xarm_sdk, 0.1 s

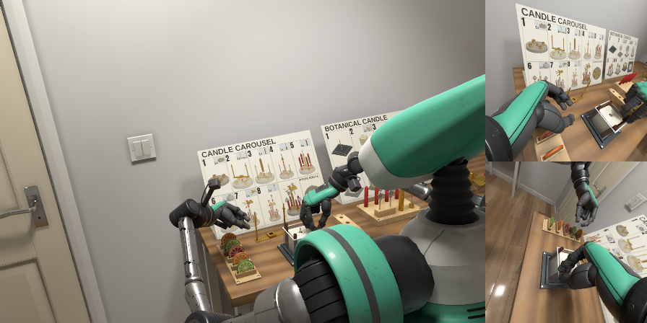R 520 -1 953, 0 6 -100, 42 91 6, 1, tips 15 38 125, 24 52 126, 6 57 126, -10 42 59, -22 41 53. L 599 185 977, -14 -76 -64, -98 19 0, 16, tips 15 -31 124, 24 -62 125, 6 -62 125, -10 -40 66, -21 -39 60. Base. Camera -393 475 1561, 89 -27 -35, -32 -94 -9
right.set_servo_cartesian([520.1, -1.4, 953.3, 176.7, -1.6, 155.2])
right.set_gripper_position(13)
right.move_thumb(15.2, 38.2, 124.9)
right.move_index(24.4, 52.2, 126.1)
right.move_middle(6.5, 57.1, 125.6)
right.move_ring(-9.8, 41.7, 59.2)
right.move_little(-21.7, 40.7, 53.4)
left.set_servo_cartesian([599.2, 185.5, 977.5, -179.9, -50.3, -100.9])
left.set_gripper_position(140)
left.move_thumb(15.4, -31.3, 123.9)
left.move_index(24.0, -62.3, 125.4)
left.move_middle(6.2, -62.0, 125.1)
left.move_ring(-10.0, -40.3, 65.9)
left.move_little(-21.4, -39.2, 59.9)
base.move(0.0, 0.0, 0.0)

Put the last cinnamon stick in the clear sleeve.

right.set_servo_cartesian([520.2, -1.5, 951.5, 176.6, -1.5, 155.2])
right.set_gripper_position(0)
right.move_thumb(17.0, 45.2, 122.9)
right.move_index(23.7, 50.1, 125.5)
right.move_middle(6.2, 52.5, 123.8)
right.move_ring(-9.9, 41.1, 59.1)
right.move_little(-21.4, 40.8, 53.3)
left.set_gripper_position(142)
left.move_thumb(15.5, -31.2, 123.9)
left.move_index(24.1, -62.4, 125.1)
left.move_middle(6.0, -62.1, 125.2)
left.move_ring(-10.0, -40.3, 66.0)
left.move_little(-21.1, -39.2, 60.0)
base.move(0.1, 0.1, 0.0)
